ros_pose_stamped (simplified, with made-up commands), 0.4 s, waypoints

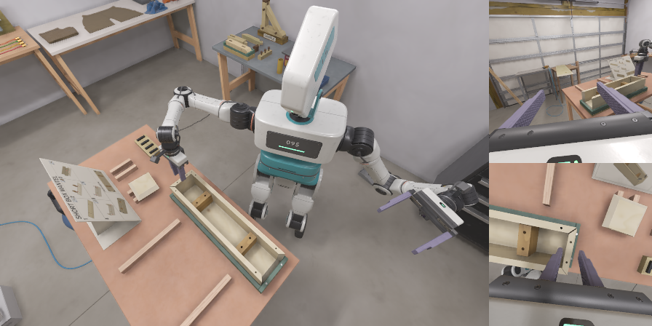R 293 -464 154, 7 -4 -100, -37 -93 1, 39. L 352 373 341, 67 -74 -7, -74 -68 1, 128. Base. Camera 725 22 1015, -55 -21 -81, -32 95 -2
right_pose: {position: {x: 0.2927, y: -0.4643, z: 0.1538}, orientation: {x: 0.981, y: -0.189, z: 0.040, w: 0.014}}
right_gripper: {position: 0.0391}
left_pose: {position: {x: 0.3519, y: 0.3726, z: 0.3410}, orientation: {x: 0.672, y: -0.290, z: 0.622, w: 0.279}}
left_gripper: {position: 0.1280}
base: {forward: 0.0000, left: 0.0000, turn_left: 0.000}

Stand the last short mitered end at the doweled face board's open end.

right_pose: {position: {x: 0.2963, y: -0.4997, z: 0.1706}, orientation: {x: 0.982, y: -0.101, z: 0.144, w: 0.070}}
right_gripper: {position: 0.0511}
left_pose: {position: {x: 0.3519, y: 0.3726, z: 0.3406}, orientation: {x: 0.673, y: -0.290, z: 0.621, w: 0.278}}
base: {forward: -0.0003, left: 0.0000, turn_left: 0.000}
